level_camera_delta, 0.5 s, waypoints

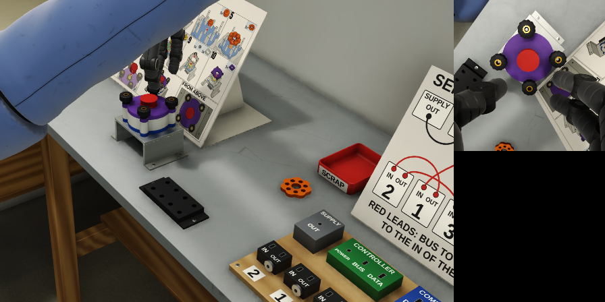R -92 658 1223, 0 100 1, 23 -1 97, 51, tips 0 -37 177, 15 36 178, -15 36 178. Camera 832, 3 56 83, 100 -5 0

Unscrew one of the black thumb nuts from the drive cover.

R518515495500517500457t500521496i500481497m500481497
